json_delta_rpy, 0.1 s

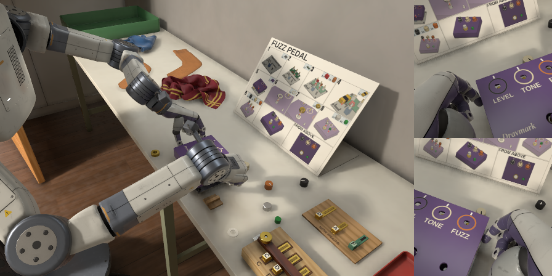R 640 -163 46, -18 39 -90, 92 40 -1, 36, tips 16 12 124, 15 83 125, 6 44 74, -10 40 66, -21 39 60. L 577 -11 50, 16 -36 -92, -91 -41 0, 32, tips 10 -15 124, 13 -82 125, 7 -44 72, -10 -40 64, -21 -40 57. Base. Camera 521 -760 627, 11 80 -60, 99 -12 1

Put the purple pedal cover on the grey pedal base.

{"right": {"position": {"x": 0.5, "y": -0.2, "z": -2.8}, "grip": 0.36, "thumb": {"thumb_x": -1.7, "thumb_y": 0.6, "thumb_z": -0.1}}, "left": {"position": {"x": 0.6, "y": 0.7, "z": -3.2}, "grip": 0.35}}
